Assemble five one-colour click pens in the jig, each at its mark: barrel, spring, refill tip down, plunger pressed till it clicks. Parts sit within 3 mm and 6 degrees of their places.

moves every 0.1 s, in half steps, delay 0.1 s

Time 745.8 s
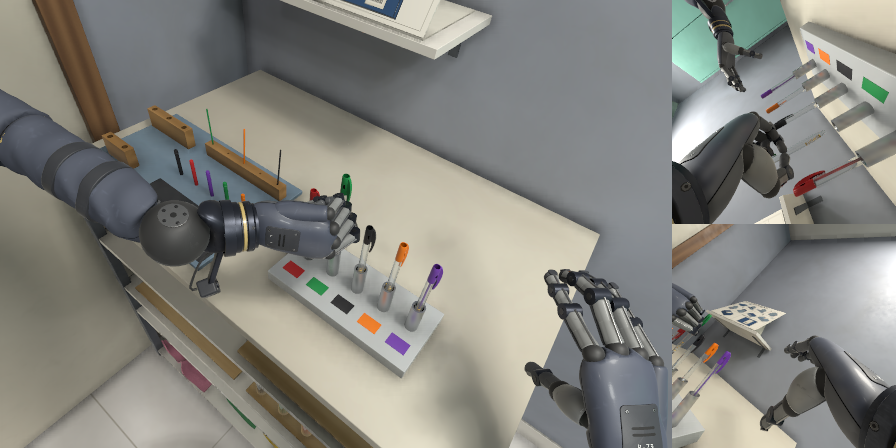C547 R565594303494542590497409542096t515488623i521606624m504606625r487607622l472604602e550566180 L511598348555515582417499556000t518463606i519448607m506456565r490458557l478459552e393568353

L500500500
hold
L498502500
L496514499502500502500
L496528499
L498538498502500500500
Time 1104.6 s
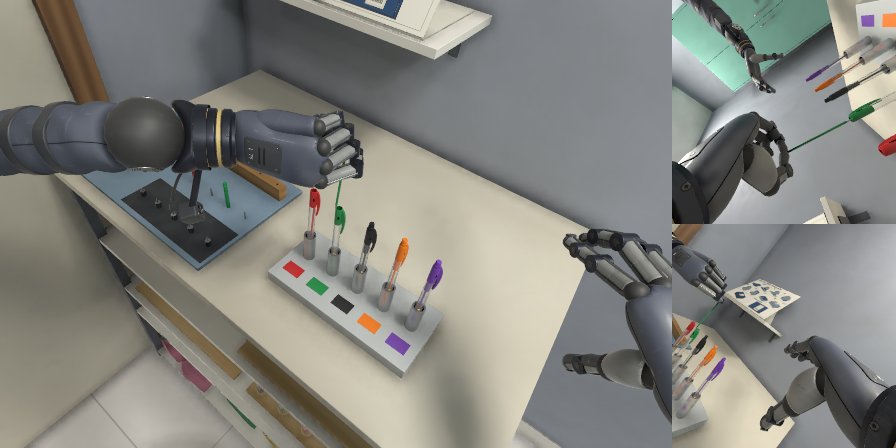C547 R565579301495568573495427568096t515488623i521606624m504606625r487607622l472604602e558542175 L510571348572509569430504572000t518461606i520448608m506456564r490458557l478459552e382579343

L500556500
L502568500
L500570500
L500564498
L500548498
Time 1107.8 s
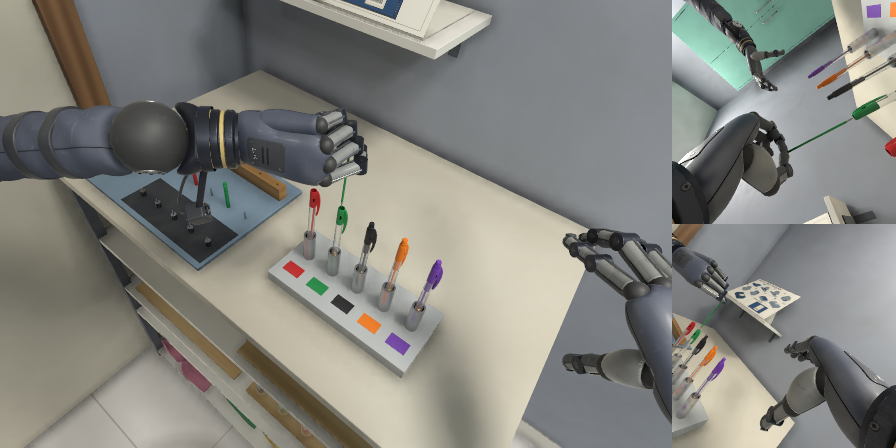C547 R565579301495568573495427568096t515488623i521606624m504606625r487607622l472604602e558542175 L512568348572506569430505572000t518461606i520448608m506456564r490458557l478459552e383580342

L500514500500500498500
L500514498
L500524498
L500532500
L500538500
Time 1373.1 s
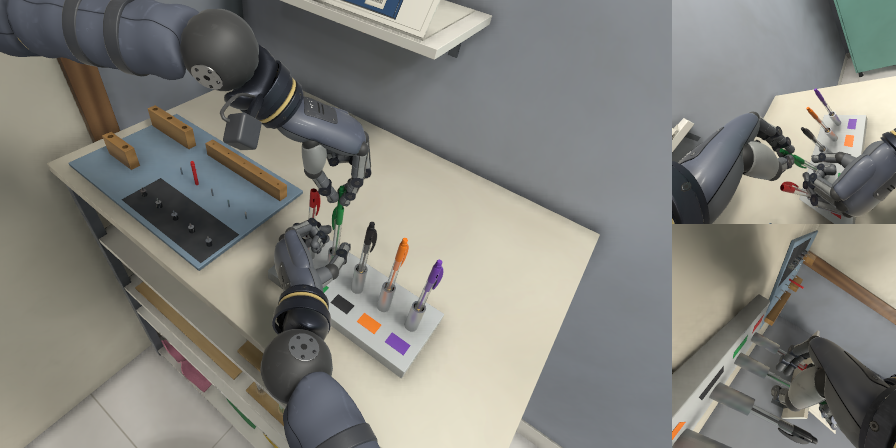C547 R508613346562518576422500563022t515528625i524565625m506566625r490540566l479539560e532593223 L508589347513599503402514488000t515461624i524447625m506447625r490460565l478461558e400546362

hold
Rt500506500i500495500m500495500
hold
Rt500506500i500495500m500495500
Rt500505500i500495500m500495500
Rt500505500i500495500m500495500
Rt500500499i500495500m500495500
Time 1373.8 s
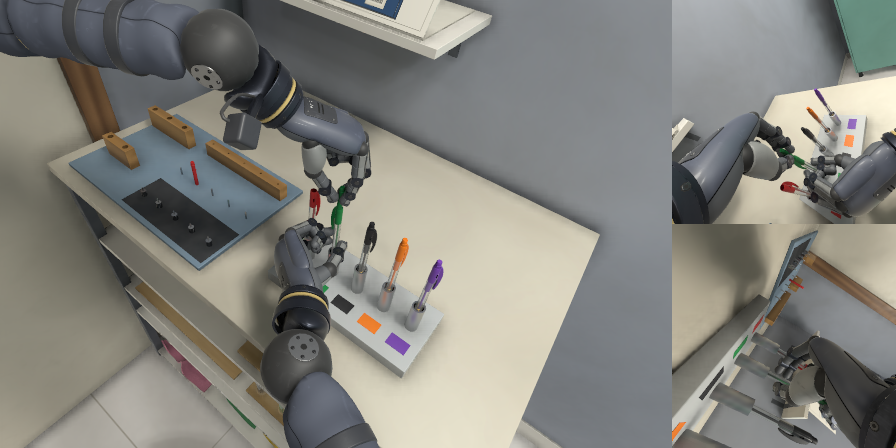C547 R508613346562518576422500563009t515534625i524559625m506559625r490540566l479539560e532593223 L508589347513599503402514488000t515461624i524447625m506447625r490460565l478461558e400546362

Rt500503499i500499499m500499499
Rt500507498i499498499m500499499r500500498l500500498
Ri499499499r500500497
Rm500498499l500500497
Rr500500497
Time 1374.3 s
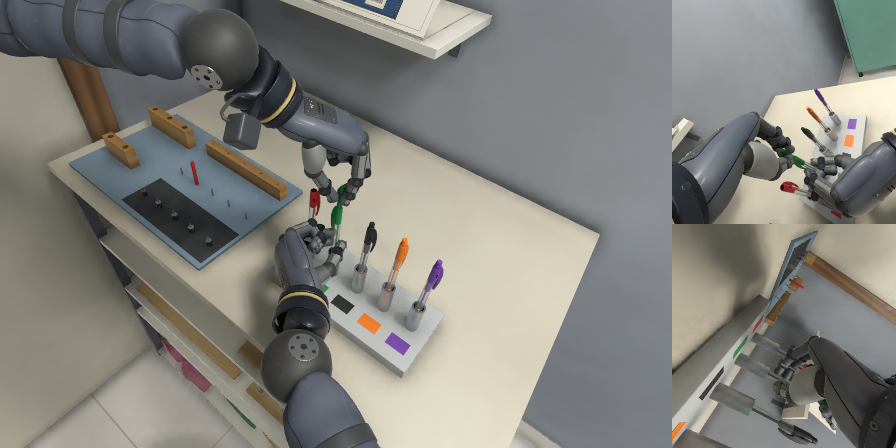C547 R508613346562518576422500563007t515536625i523557625m506558626r490540564l479539558e532593223 L508589347513599503402514488000t515461624i524447625m506447625r490460565l478461558e400546362

hold
Rr500501498l500501498
hold
L500496500
hold
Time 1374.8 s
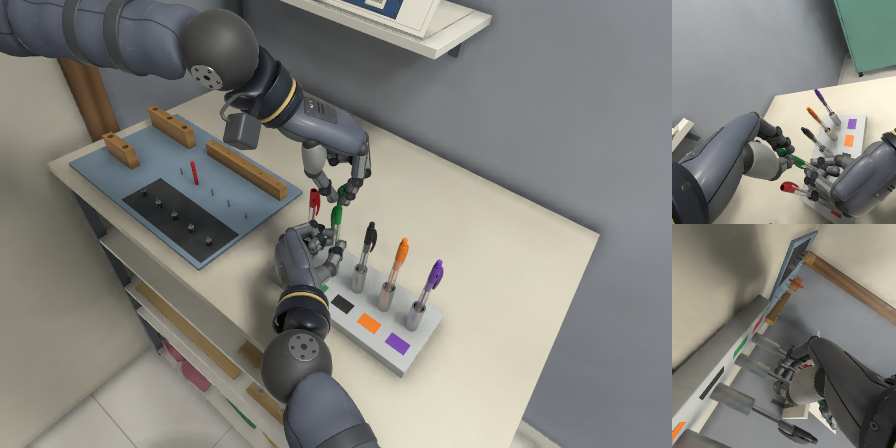C547 R508613346562518576422500563006t515536625i523557625m506558625r490541561l478540555e532593223 L508589347513599503402514488000t515461624i524447625m506447625r490460565l478461558e400546362

L500494500
L500494500
L500494500
L500496498
L500494498
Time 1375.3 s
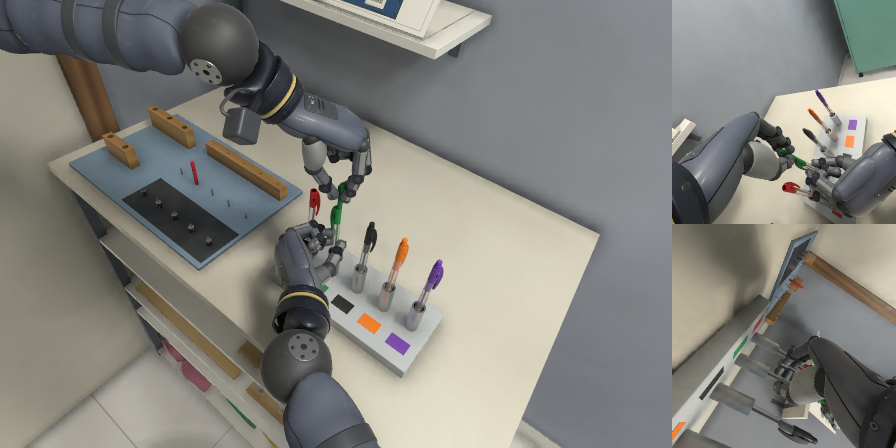C547 R508613346562518576422500563006t515536625i523557625m506558625r490541561l478540555e532593223 L508588347513599503402514488000t515461624i524447625m506447625r490460565l478461558e400545363

hold
hold
hold
hold
L498498502
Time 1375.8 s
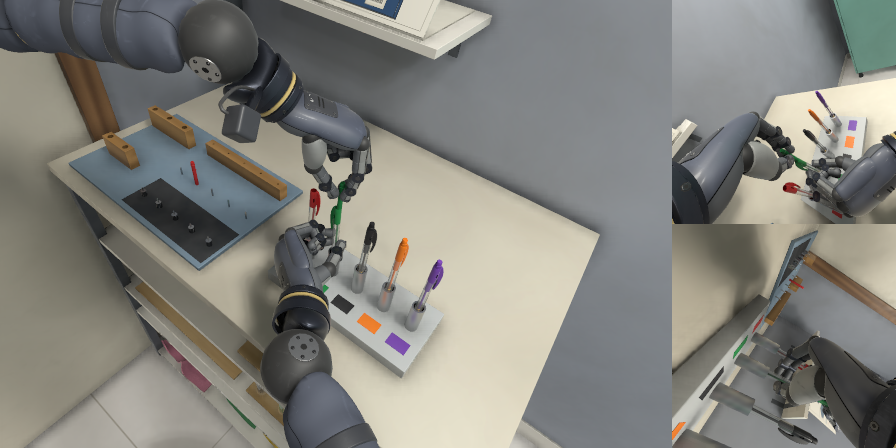C547 R508613346562518576422500563006t515536625i523557625m506558625r490541561l478540555e532593223 L508587347513599503402514488000t515461624i524447625m506447625r490460565l478461558e400545363

L498494502
L498490502
L498488500
L500486500
L500486500
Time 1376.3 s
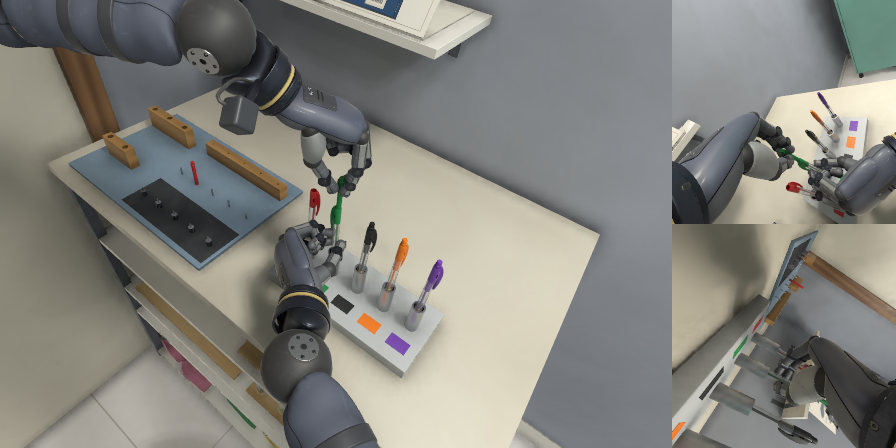C547 R508613346562518576422500563006t515536625i523557625m506558625r490541561l478540555e532593223 L508585347514599503402514488000t515461624i524447625m506447625r490460565l478461558e400544363

L500488498
L500492498
Rt501505499m500497499 L500494500
hold
hold
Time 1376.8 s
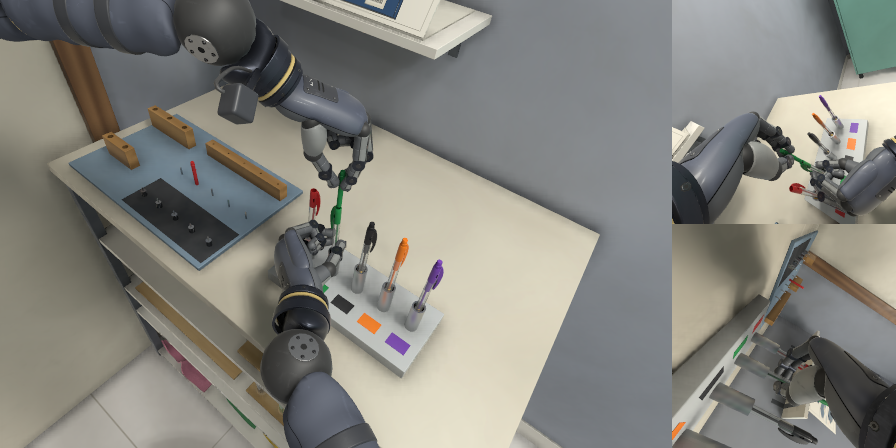C547 R508613346562518576422500563007t515536625i523557625m506558625r490541561l478540555e532593223 L508583347513599503402514488000t515461624i524447625m506447625r490460565l478461558e400543363

hold
L496502499503500495500
L493502497507500491500
L495502497
L498504498502500498500
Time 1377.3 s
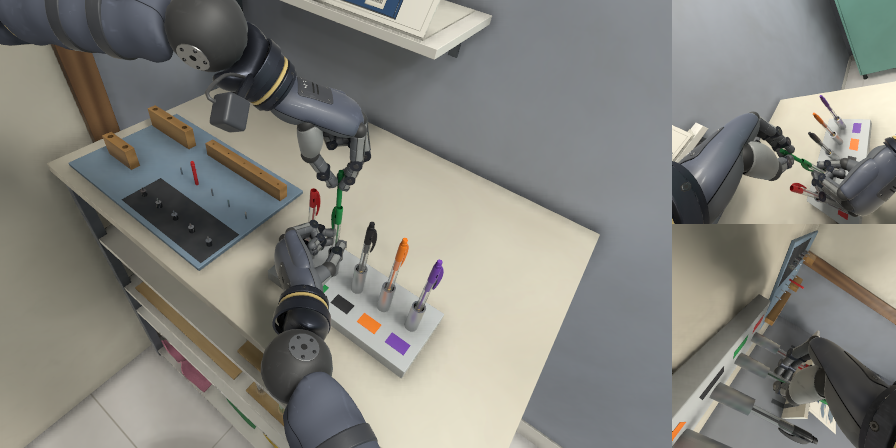C547 R508613346562518576422500563007t515536625i523557625m506558626r490541561l478540555e532593223 L507583347517598506402518489000t515461624i524447625m506447625r490460565l478461558e398544363

L500506500
L502510500
L502512500
L500514500
L500516500
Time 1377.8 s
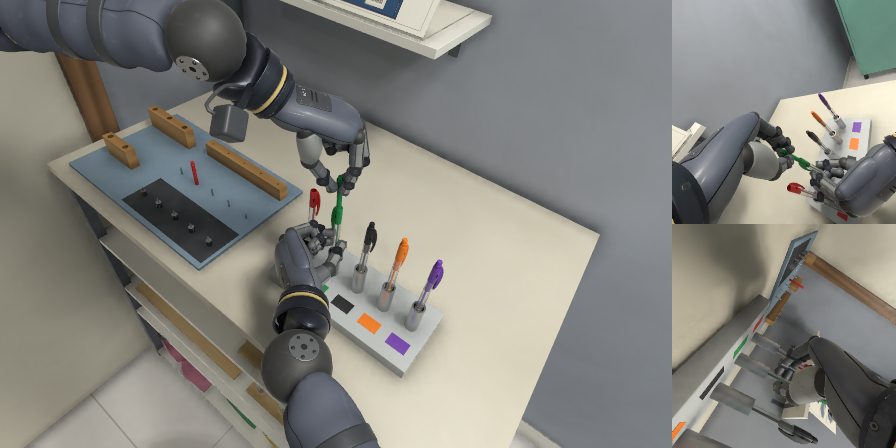C547 R508613346562518576422500563007t515536625i523557625m506558626r490541561l478540555e532593223 L508585347518598506402518489000t515461624i524447625m506447625r490460565l478461558e398545363

L500514500
L502508500
hold
hold
hold
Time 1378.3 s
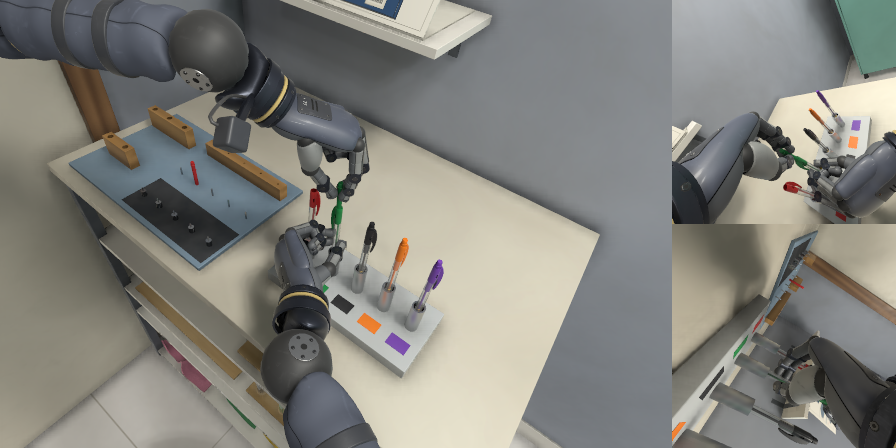C547 R508613346562518576422500563007t515536625i523557625m506558626r490541561l478540555e532593223 L508588347517598506402518489000t515461624i524447625m506447625r490460565l478461558e398547362

hold
L500500500
hold
L500502500
hold
